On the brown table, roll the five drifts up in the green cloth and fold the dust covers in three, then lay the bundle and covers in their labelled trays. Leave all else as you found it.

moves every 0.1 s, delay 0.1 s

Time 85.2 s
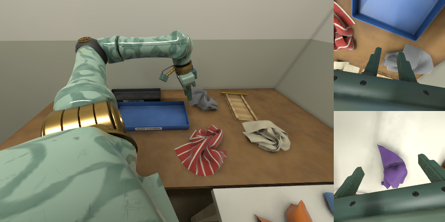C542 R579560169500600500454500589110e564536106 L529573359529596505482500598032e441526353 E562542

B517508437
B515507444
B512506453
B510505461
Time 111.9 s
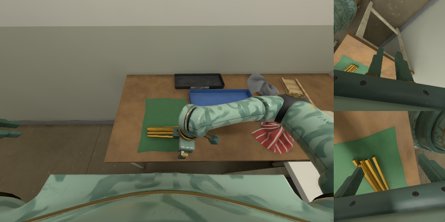C558 R518619286493600501491501400110e592569298 L385582286516595526445487582024e372549203 E500558

R505499497499495496500e497499502
R503499498500497498500e498499501
R502499499500499499500
hold
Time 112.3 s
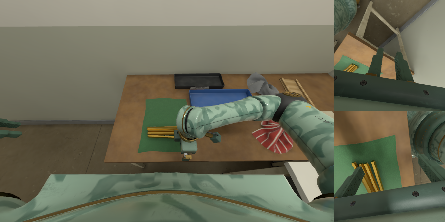C558 R520619285500600500499500400110e591569298 L385582286516595526445487582024e372550203 E500558

hold
R500500500
hold
L501502499
L503504499499499499500
L505507500499498497500e501508502
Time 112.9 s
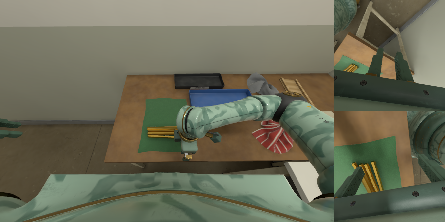C558 R521619285500600500499500400110e591569298 L385583286516595526445487582024e372550203 E500558

L506510500499498496500e502512503
L508512500498498496500e502513502
L511514500498498495500e503515503
L514516500498497494500e504517503
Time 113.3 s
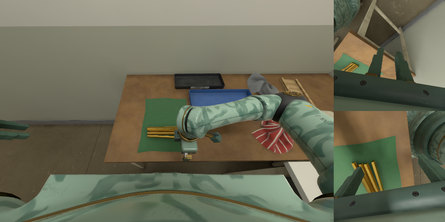C558 R521618285500600500499500400110e591569298 L388587286520595524442492581024e373554203 E500558

L518518501497497494500e504519505
L522519503497498493500e504520508
L525520504497499492500e505522509
L529520504496499492500e506524512
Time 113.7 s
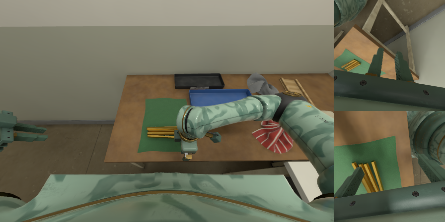C558 R521618285500600500499500400110e591569298 L396595287529593522439501579024e374562206 E500558

L533519505496500492500e507525515
L537519507496501491500e508526517
L542517508496502491500e509527520
L545515508496503492500e510526524
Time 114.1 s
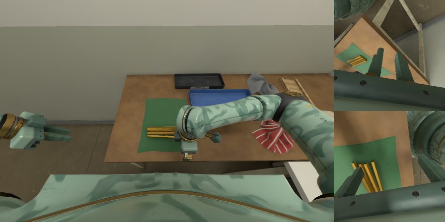C558 R521618285500600500499500400110e591569299 L411604290541590516440514579024e377573212 E500558

L548512508496504493500e511525527
L551509508497506494500e512523530
L552506507497507494500e513521532
L553504505497508495500e513519535
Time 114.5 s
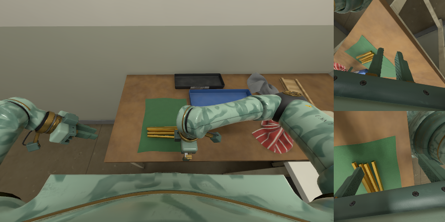C558 R521618285500600500499500400110e591569299 L433610294551586507448525581024e382584225 E500558

L553502502498509497500e514516537
L551499500499510499500e514512538
L548498497499511501500
L544498494500512502500
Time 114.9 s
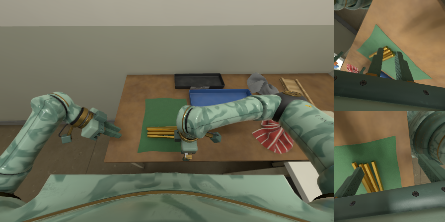C558 R521618285500600500499500400110e591569299 L456611295555584496461530587024e388591241 E500558

L539498493501512504500e513500540
L535499491501511505500e512495540
L529500489502511506500e512493538
L524501489503511508500e512491537
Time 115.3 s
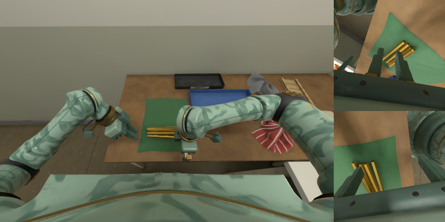C558 R521619285500600500499500400110e591569298 L474611292547587487475527593024e394591259 E500558

L518502490504510509500e512488535
L513504490504509509500e510486531
L507505491504508510500e509484529
L503506493505507510500e509483527
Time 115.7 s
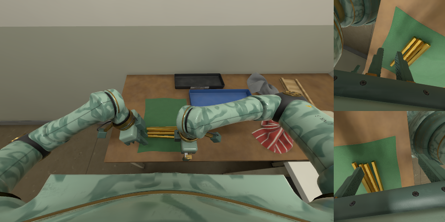C558 R521619285500600500499500400110e591569298 L483612287533594486487519597024e399586275 E500558

L500506494505507510500e508483524
L497506496505506509500e507483522
L494506498505505509500e506483519
L493505499505504509500e506485516
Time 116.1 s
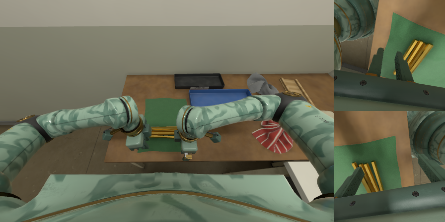C558 R521619285500600500499500400110e591569299 L483615285516598491495510599024e403579286 E500558

L493504499504503507500e505486513
L493504499503503506500e504488511
L494503501503502505500e503490509
L495502501503501504500e503492506
